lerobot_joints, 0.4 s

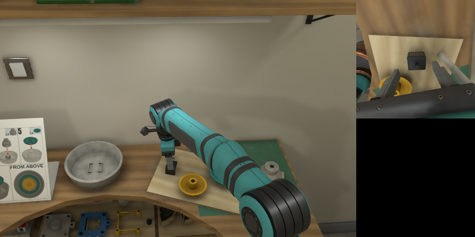R joints -45 8 99 -6 76 119, 537 451 79, 3 -11 -99, 95 31 0, 72. Camera -332 165 1034, 74 22 -64, 31 -95 3
{"j1.pos": -45.4, "j2.pos": 7.9, "j3.pos": 99.2, "j4.pos": -5.9, "j5.pos": 75.7, "j6.pos": 118.8, "grip.pos": 65}

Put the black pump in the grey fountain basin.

{"j1.pos": -45.1, "j2.pos": 9.4, "j3.pos": 101.0, "j4.pos": -5.0, "j5.pos": 72.8, "j6.pos": 129.5, "grip.pos": 65}
